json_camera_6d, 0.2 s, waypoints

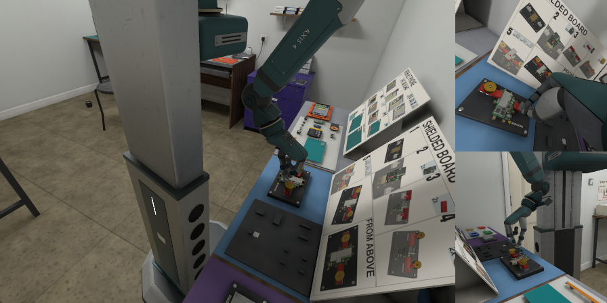R 174 61 625, 3 78 63, 76 40 -52, 0, tips 15 38 124, 16 54 126, 6 44 66. Base. Camera 483, 4 -81 -58
{"arm": {"position": [0.174, 0.061, 0.625], "rotation": [0.651, -0.490, 0.579, 0.758, 0.395, -0.518], "gripper": 0.000, "thumb": [0.015, 0.038, 0.124], "index": [0.016, 0.054, 0.126], "middle": [0.006, 0.044, 0.066]}, "base": [0.000, 0.000, 0.000]}

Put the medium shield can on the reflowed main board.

{"arm": {"position": [0.175, 0.061, 0.626], "rotation": [0.652, -0.489, 0.579, 0.758, 0.396, -0.519], "gripper": 0.000, "thumb": [0.016, 0.044, 0.122], "index": [0.017, 0.047, 0.123], "middle": [0.006, 0.044, 0.066]}, "base": [-0.017, -0.001, 0.083]}
